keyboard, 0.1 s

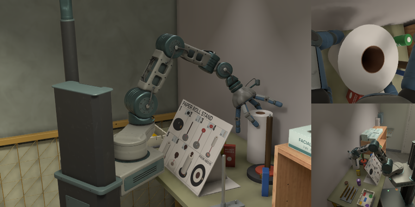R 433 618 1828, 55 78 -29, -47 1 -88, 95, tips 0 -56 157, 114 0 146, 0 58 157, -114 0 146. Base. Camera 808, -1 28 96, 100 3 0

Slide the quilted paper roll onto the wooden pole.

> r5 q1 x15 ring 1 0 1
